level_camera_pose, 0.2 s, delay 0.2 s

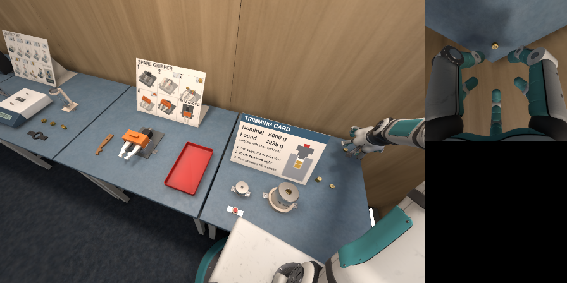R 661 627 453, 36 84 41, 27 -52 81, 69, tips 0 -43 146, 41 -13 147, 25 34 146, -25 35 146, -41 -13 147. Base. Camera 750, 0 80 60, 100 0 0
R665657363536584541527448581069t500500500i500500500m500500500r500500500l500500500 B500500500

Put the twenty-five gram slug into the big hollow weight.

R668661366529590533530459586069
